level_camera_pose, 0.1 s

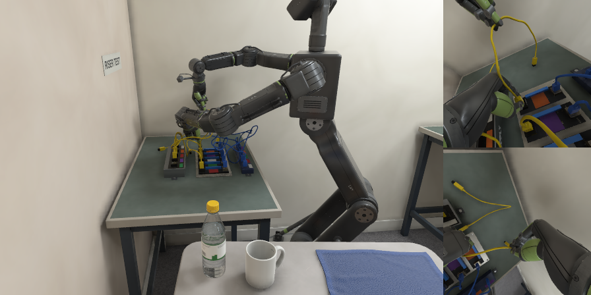R -94 356 1498, 42 87 -27, -42 45 79, 0, tips 15 40 125, 23 49 125, 6 52 125, -10 43 56, -22 42 51. L -110 500 1379, 28 96 10, 13 6 -99, 0, tips 16 -37 123, 16 -57 125, 7 -45 63, -10 -43 56, -22 -42 51. Base. Camera 553, 0 35 94, 100 1 0
R476589625542587473458545579000t500500500i500500500m500500500r500500500l500500500 L472625595528596510513506401000t500500500i500500500m500500500r500500500l500500500 B500500500

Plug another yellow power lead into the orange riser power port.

Rt501516495i498495498m500495498 L473628594528596509513505401000t502475489i505525488
